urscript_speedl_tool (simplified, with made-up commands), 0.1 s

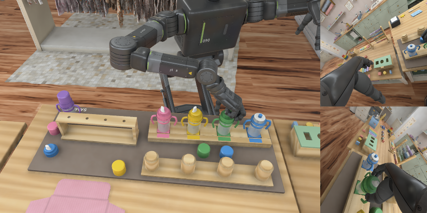R 258 715 662, -1 100 0, 95 1 -32, 58, tips 15 10 124, 24 83 125, 6 83 125, -10 41 63, -22 40 57. L 570 504 862, 0 100 0, -30 0 95, 96, tips 15 12 123, 21 -106 124, 4 -106 125, -13 -107 122, -28 -104 102. Base. Camera 855, 0 71 70, 100 1 0

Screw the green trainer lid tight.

right: speedl(in_tool([-0.003, 0.000, -0.005, -0.03, -0.01, -1.52]), a=5)
right: rq_move(102)
right: set_thumb([0.000, 0.000, 0.000])
right: set_index([0.000, 0.000, 0.000])
right: set_middle([0.000, 0.000, 0.000])
right: set_ring([0.000, 0.002, 0.014])
right: set_little([-0.007, 0.001, 0.011])
left: speedl(in_tool([0.000, 0.000, 0.000, 0.00, 0.00, 0.00]), a=5)
left: rq_move(0)
left: set_thumb([0.000, 0.000, 0.000])
left: set_index([0.000, 0.000, 0.000])
left: set_middle([0.000, 0.000, 0.000])
left: set_ring([0.000, 0.000, 0.000])
left: set_little([0.000, 0.000, 0.000])
set_base([0.000, 0.000, 0.00])
